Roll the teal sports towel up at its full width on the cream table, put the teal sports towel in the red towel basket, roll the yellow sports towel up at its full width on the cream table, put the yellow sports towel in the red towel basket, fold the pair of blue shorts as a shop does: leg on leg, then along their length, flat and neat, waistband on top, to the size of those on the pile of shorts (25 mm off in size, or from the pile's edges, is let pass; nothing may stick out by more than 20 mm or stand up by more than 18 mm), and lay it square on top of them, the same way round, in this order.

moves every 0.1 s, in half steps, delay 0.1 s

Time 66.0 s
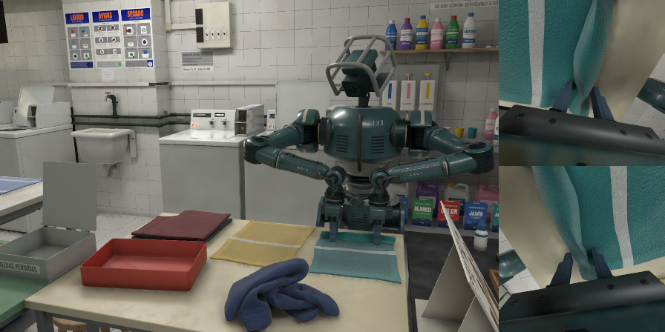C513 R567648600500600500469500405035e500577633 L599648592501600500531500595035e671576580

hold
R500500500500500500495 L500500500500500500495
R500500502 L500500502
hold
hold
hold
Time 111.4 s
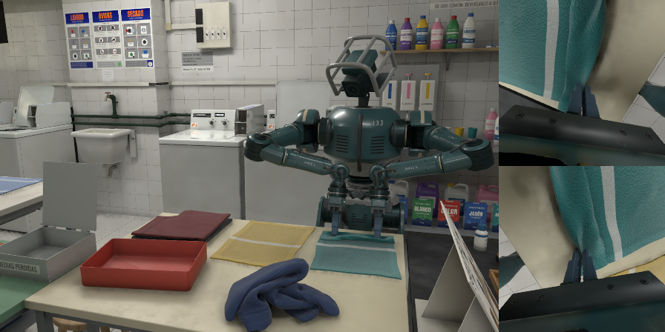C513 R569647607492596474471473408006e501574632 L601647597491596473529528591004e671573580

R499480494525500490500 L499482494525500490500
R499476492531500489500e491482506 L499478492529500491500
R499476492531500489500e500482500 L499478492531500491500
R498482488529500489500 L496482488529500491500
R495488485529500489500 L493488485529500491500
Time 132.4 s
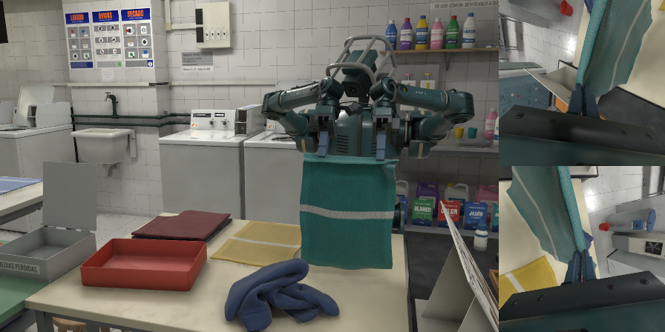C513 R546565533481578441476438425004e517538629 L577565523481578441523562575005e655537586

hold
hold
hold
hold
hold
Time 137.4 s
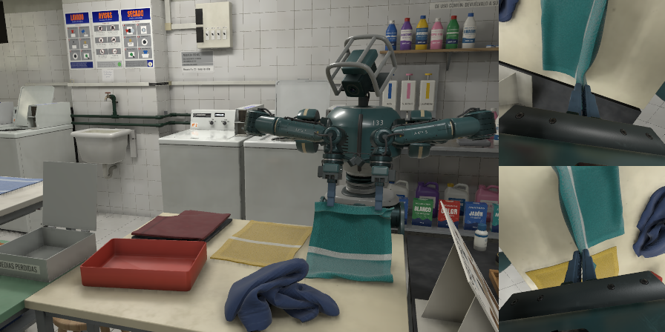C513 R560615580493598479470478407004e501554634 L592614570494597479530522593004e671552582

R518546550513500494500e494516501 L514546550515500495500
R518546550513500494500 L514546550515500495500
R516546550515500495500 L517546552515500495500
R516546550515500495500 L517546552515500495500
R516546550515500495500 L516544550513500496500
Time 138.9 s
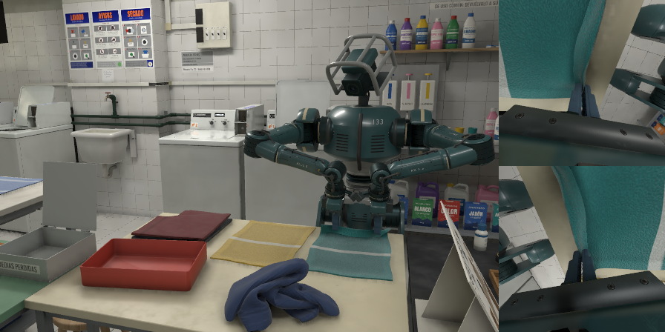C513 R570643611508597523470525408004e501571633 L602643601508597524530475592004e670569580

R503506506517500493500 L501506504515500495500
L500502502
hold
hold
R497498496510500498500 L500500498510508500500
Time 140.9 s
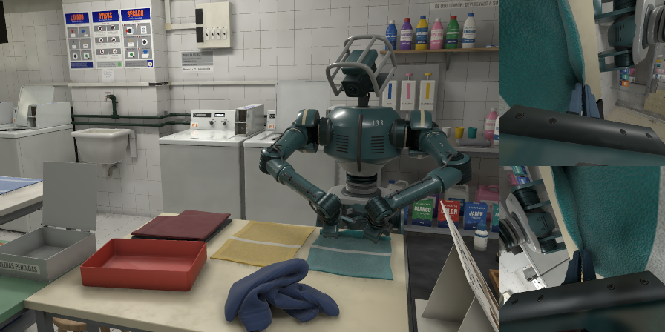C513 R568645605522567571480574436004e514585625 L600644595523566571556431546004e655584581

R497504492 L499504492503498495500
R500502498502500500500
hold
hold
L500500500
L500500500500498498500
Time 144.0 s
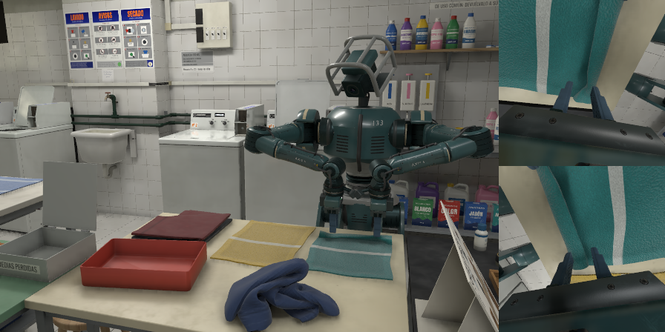C513 R567639599503600509470510405035e502567632 L598639589502599510530490595035e668564580

R505504517473500509500 L505502517473500509500
R505502517473500509500 L505502517473500509500
R505502517473500511500e506482497 L505502517473500509500
R505502515473500511500 L505502517473500507500
R505502515475500510500 L505500517475500506500
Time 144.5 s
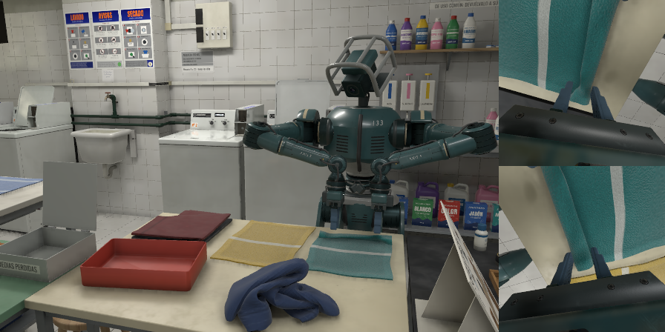C513 R568640603495599485470484406035e501563633 L599640593495599485530516594035e671561580

R502500510485500507500 L502500510483500505500
R503500504
R500500500500500500500
hold
R498502500500500500503 L502500502500500500503
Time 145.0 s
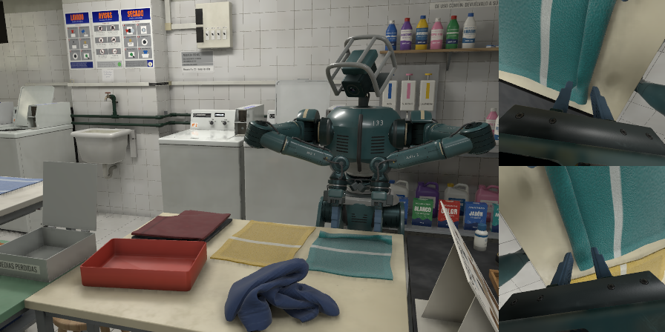C513 R569640605492597476470474408035e502562632 L600640595492597475529526592035e669561580

R497508505496500501500 L505508503496500501500
R491514508490500504500 L507514503492502501500
R490518512488500504500 L509518505490502502500
R489518510490500504500 L509518505490500504500
R493518507 L505518505494500503500
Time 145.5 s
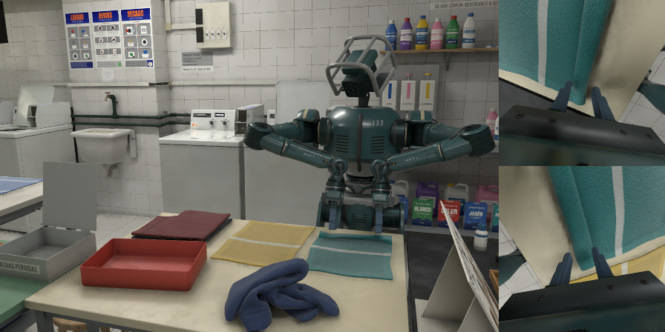C513 R567643607490595470471468410038e502564632 L601642596491595470529531590038e669562580

R496518503 L502518502e496506499
R500518502 L500518502502500498500
R500516502502500500487 L500516500504500497487
R499512496508500497500 L499512496508500497500
R499508492512500496480 L499508492510500498484
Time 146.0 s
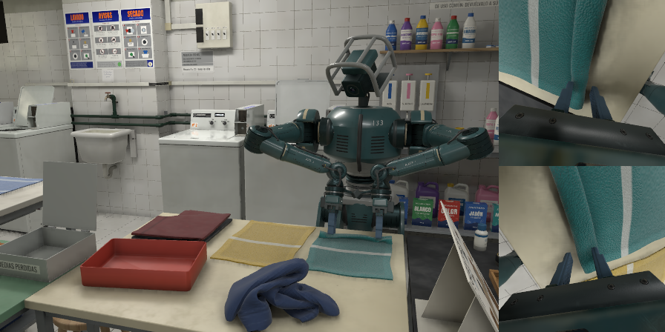C513 R566647607490595469471468410032e502567632 L602647596491595470529531590028e668565580

R496504490506500497500 L497504492
R497504494498500500491 L499504494500500500492
R497504496494500503500 L499502496494500501500
R500504498494500503497 L499502496492500503500
hold
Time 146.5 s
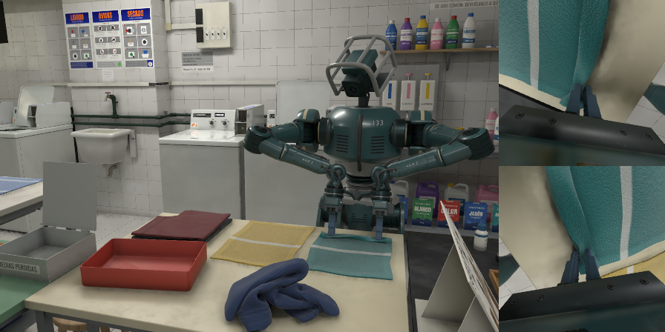C513 R566648606491595470471469410011e501567632 L601648595490595471529531590008e668565580

R498504500498500500500 L500502500498500500500
hold
R498504500500500500494
R498504500500500500494
hold
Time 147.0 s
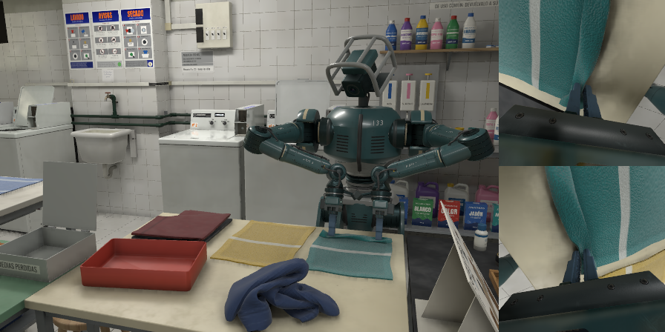C513 R566647605491594468471467410007e501567632 L601648595490595470529532590008e668565580

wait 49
R498506502506500499500 L500500500504500497500
R498506502510502498500 L500496500508498497500
R498504502512502498500 L500494498508498497495
R496504503512500498500 L500494498510500498500
R496500503517500495500 L500494498513500496500
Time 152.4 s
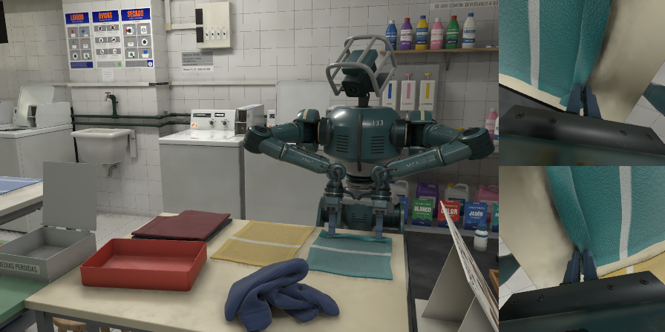C513 R566647606491596473471471409007e501567632 L601647595492596473529528591007e668565580

R498498500521500494500e498490502 L499494496519500493500
R500496498525500492500 L499492496523500492500
R500494498525500492500 L497490494523500494500
R500492498525502492500 L497490496523500494500
R499490496523500492500 L499492496523500492500
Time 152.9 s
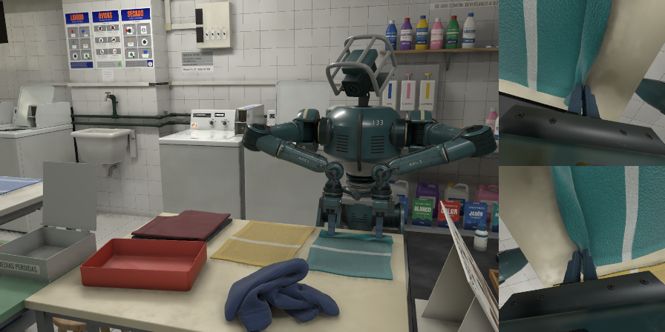C513 R566646605496599490470489405006e500565633 L601645594497599489530511595005e670563580

R497492492525500492500 L499494492525500492500
R496494488527500489500 L498496488527500491500
R496496488527500489500 L496496488529500491500
R496494488527500489500 L496496488527500489500
R496494488527500491500 L496494488527500491500
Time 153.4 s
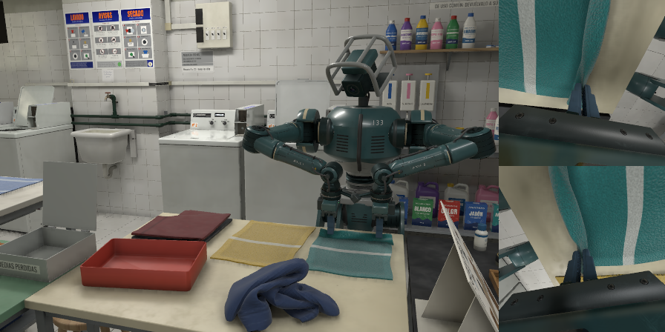C513 R565644603504599513470514406006e500567633 L600643592504599513530487594005e670565580

R498494488527500491500e509508492 L496494488527500491500e479510497
R498498486525500492500 L498498486527500491500
R496502487525500492500 L496502487523500492500
R496504487523500492500 L496504487523498492500
R495502485523500492500 L496502487523500492500
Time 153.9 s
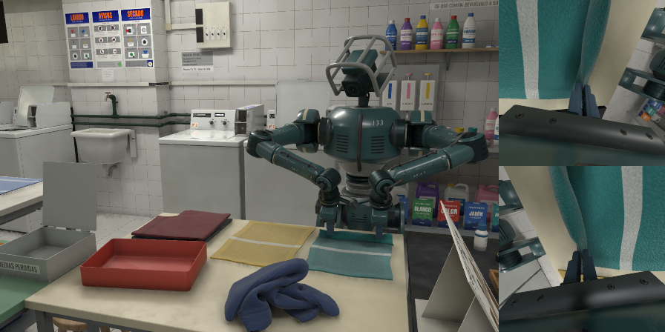C513 R564643600511593536472538412006e504571630 L599642588512593535528463588004e664568579

R495502485523500492500 L496502487523500494500
R493502485521500492490 L495504485521500494500
R494506489521500492500 L498508486521500492500
R496510488519500493500 L496510488521500492500
R496514488519500493500 L496512488521500492500
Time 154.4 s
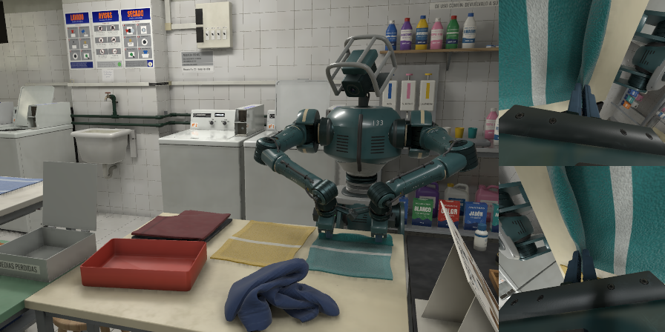C513 R563644596517581556475558423005e513579625 L598643584518582555525442578004e655576580

R496512488519500495500 L496512487519500493500
R497508492 L499508492512500496500
R500504498504500499500
hold
hold
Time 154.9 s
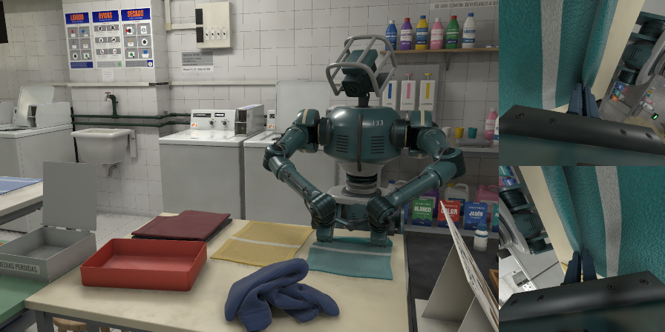C513 R562646594520574564477567429005e518582623 L597645582520574564523433571004e650580580

hold
hold
R496496490500500500510 L499500492502500500510
R495492483500500498513 L495498485500500500514
R495492481496500501500 L493496483496500501500
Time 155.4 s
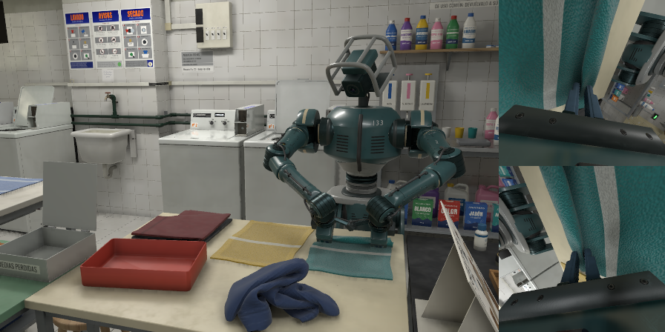C513 R562646593520574564477567429017e518582623 L597645581520574564522433571016e649580580

R495494483492500503503 L495494483492500501503
R495492483487500504500e496478499 L495492483488500504500e503478495
R495490483485500505500 L493490483485500507503
R493488483483500505500 L495490483481500507500
R495490483481500507506 L495490483481500505503
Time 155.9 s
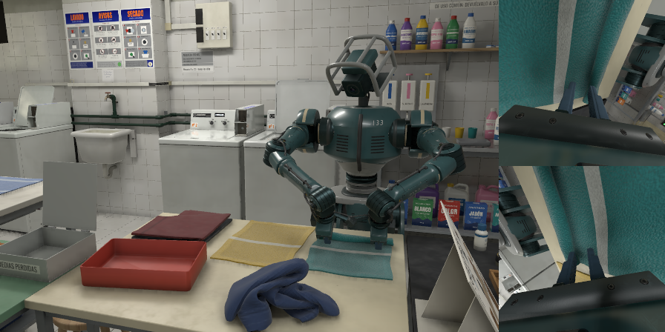C513 R560643588518580557476559423021e518578622 L596643577518581556525441577025e649577580

R496488488479500508500 L496486488479500506500
R499484496477500508503 L497484496477500508503
R500482500475502508500 L500482500475500508500
R500482500475500508504 L500482500475500508504
R500482500477500508500 L500482500477500508500
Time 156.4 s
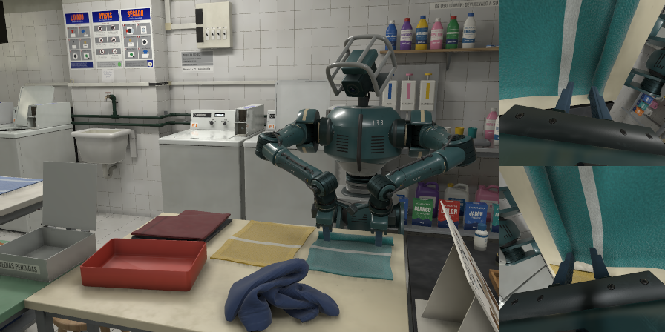C513 R560640586512591539472540413034e511572625 L595639575513591538528460587034e656570579

R500484502477500508500e478468514 L500484502477500508500
R504488510473500509500 L504486510473500509500
R505492519469500511500 L505492519469500509500e535464504
R508494525469500511500 L506494525469500509500
R508494525469500511503 L508494525469500509504
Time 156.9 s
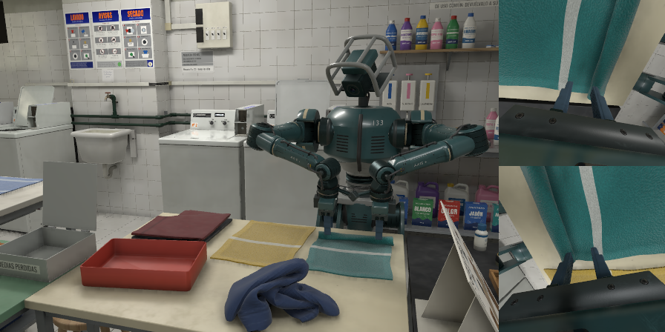C513 R561636589504599515470515406034e504564630 L596636578505599515530485594034e664562579

R508494525469500511500 L508492525469500509500
R508494525469500511500 L508494525469500509500
R508500523473500509500e493478509 L506500521471500509500
R507508519475500508500 L505508519475500508500
R505514517477500508500 L505512517477500508500
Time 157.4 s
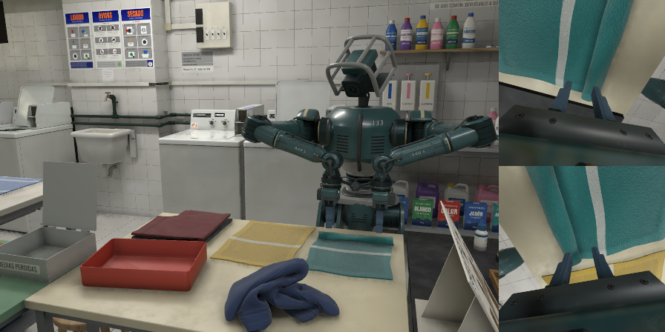C513 R563635595496599488470487406037e500558634 L598635584496599487530513594038e670556581

R505514517477500508503 L507514519479500506500
R505514517479500508500 L505512519479500506500
R505512517481500507500 L505512517479500506500e488500498
R504508512487500506500 L504508512487500504500e490498500
hold
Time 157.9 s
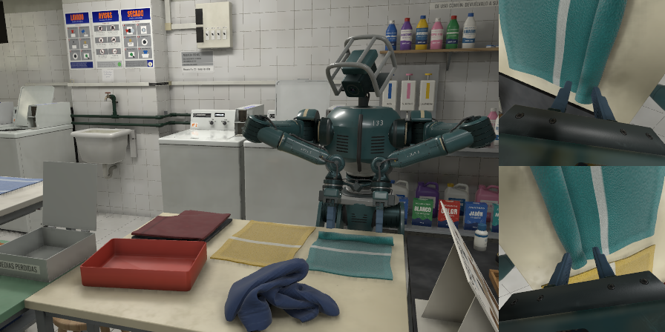C513 R564639600490595469471467410040e501558633 L599638588491594468529533590038e669556581

R500500500
hold
R500502502 L500500502
R502510510498500500500 L501508508498502502500
R505518517496500501497 L505518517496502503500
R508522521496500501500 L508524521494500503500
